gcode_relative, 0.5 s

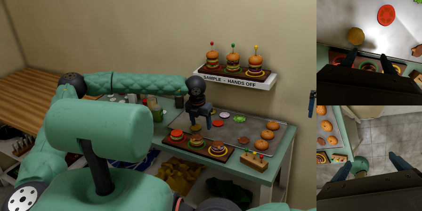R 547 -596 236, 0 0 -100, -26 -97 0, 110. L 738 -144 64, 11 -5 -99, -39 -92 1, 68. Camera -365 -278 817, 83 24 -49, 21 -97 -12

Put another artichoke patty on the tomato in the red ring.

T1 G91 G1 X0.2 Y0.6 Z0.2
T2 G91 G1 X44.6 Y29.0 Z-14.4 A2.6 B5.7 C0.1 S67.9
